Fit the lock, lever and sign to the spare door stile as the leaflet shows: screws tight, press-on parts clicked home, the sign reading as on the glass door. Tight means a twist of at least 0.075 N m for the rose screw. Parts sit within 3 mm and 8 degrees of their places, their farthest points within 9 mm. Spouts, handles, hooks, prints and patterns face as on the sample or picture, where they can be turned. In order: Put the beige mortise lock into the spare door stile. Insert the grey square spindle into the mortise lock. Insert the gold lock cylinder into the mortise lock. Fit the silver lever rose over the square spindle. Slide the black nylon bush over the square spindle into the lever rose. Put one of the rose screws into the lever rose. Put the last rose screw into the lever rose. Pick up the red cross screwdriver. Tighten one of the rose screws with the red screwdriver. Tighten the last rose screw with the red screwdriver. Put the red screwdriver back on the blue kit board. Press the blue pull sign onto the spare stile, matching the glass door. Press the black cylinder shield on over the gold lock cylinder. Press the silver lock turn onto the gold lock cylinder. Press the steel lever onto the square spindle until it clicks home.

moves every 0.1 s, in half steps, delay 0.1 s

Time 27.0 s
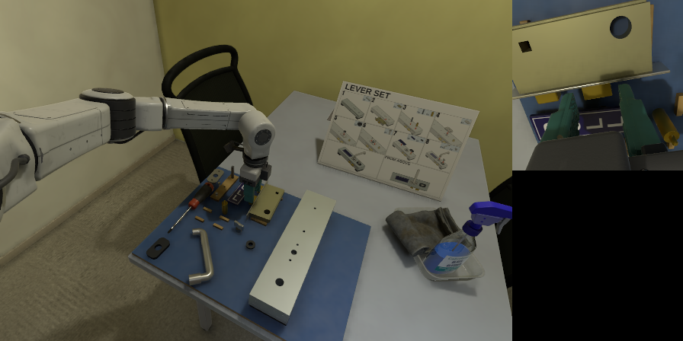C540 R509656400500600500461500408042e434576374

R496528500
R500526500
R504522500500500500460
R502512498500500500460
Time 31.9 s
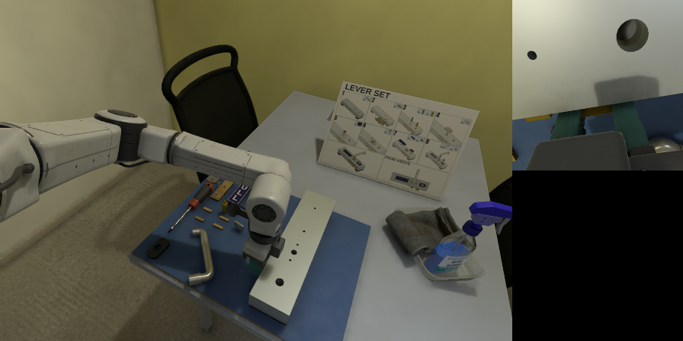C540 R514656341499600500454500411031e438585370

hold
R500496500
R500476500e501484508
R498454502e501470514
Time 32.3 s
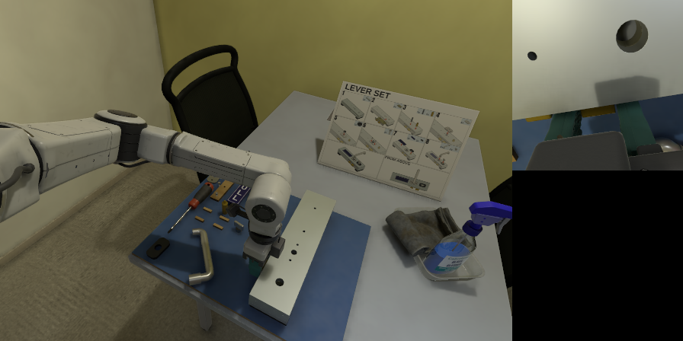C540 R514654341500600500454500411037e438583370

R495432514500498500500
R492424533500496500482
R485442567500494500500
R475470598500490500500
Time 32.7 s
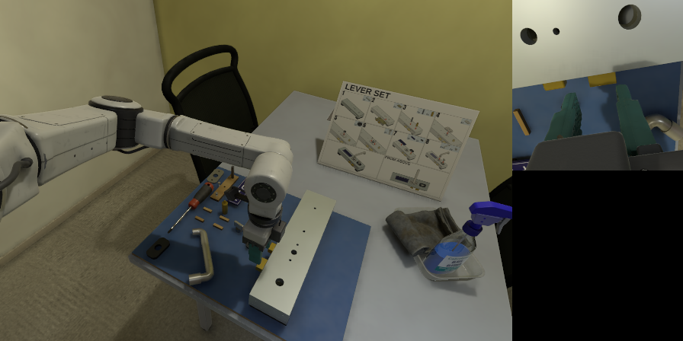C540 R513641346500600501456501410037e434575374

R470492616500488500500e448478506
R470504620500488500500e456482503
R470508622500488500500e464488501
R470508622500488500500e476490500
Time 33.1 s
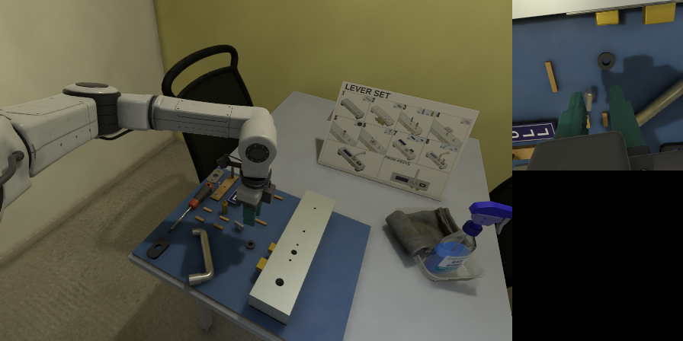C540 R507640371500600500464500407019e424572374

R470508622502488500500e484494499
R470508620502488500500e492494501
R470508620500488500500e502494502
R470508620500488500500e512494503
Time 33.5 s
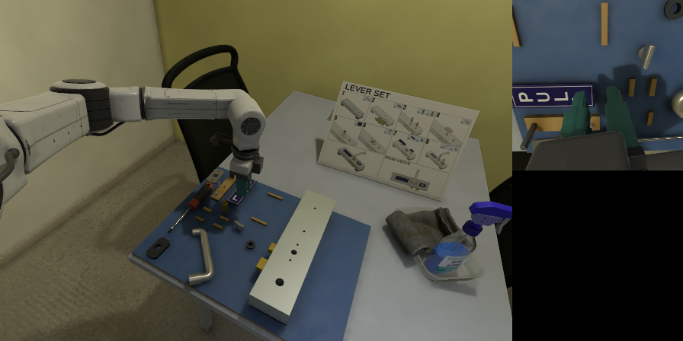C540 R500642397500600500472500404019e422570375

R472508616502488500500e522494504
R475506606502488500500e532494506
R482506581502492500500e530496504
R488504555502494498500e522498502
